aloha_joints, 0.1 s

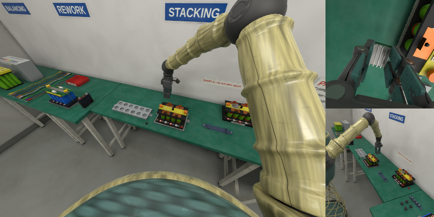R joints 126 -6 29 79 -27 -52 140, 829 92 112, 1 0 -100, -99 17 -1, 29. Torso joints 592. Camera 131 14 643, 70 12 -70, 17 -99 0
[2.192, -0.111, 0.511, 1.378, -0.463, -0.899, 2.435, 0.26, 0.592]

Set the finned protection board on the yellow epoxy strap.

[2.277, -0.088, 0.528, 1.520, -0.464, -0.862, 2.476, 0.00, 0.591]
